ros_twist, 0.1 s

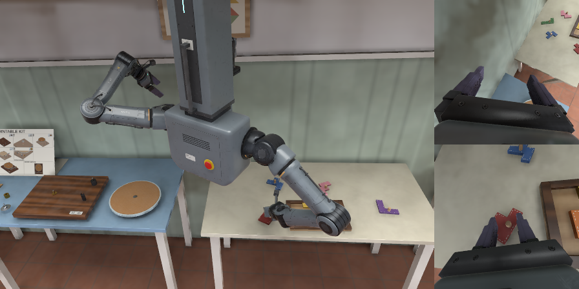R 243 -161 57, 54 46 -71, 64 -77 0, 42. L 241 522 600, 61 -19 -77, -60 -75 -29, 94. Base. Camera -918 -750 1333, 66 51 -55, 58 -81 -6

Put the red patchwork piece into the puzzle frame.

right_twist: {linear: {x: 0.019, y: 0.019, z: -0.068}, angular: {x: 0.00, y: 0.00, z: 0.00}}
right_gripper: {position: 0.036}
left_twist: {linear: {x: 0.000, y: 0.000, z: 0.000}, angular: {x: 0.00, y: 0.00, z: 0.00}}
left_gripper: {position: 0.094}
cmd_vel: {linear: {x: 0.000, y: 0.000}, angular: {z: 0.00}}
